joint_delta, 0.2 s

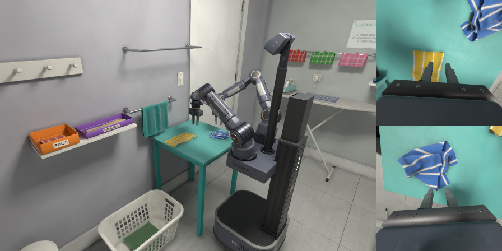R joints 11 41 27 100 -46 57 -71, 473 -158 94, -1 0 -100, 93 38 -1, 30. L joints -13 58 14 65 -32 70 -52, 575 27 121, 0 0 -100, -100 -3 0, 31. Torso joints 440. Base. Camera -467 1231 796, 62 -67 -40, -73 -68 1

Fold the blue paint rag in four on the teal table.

R509517508491482500432500 B500500500
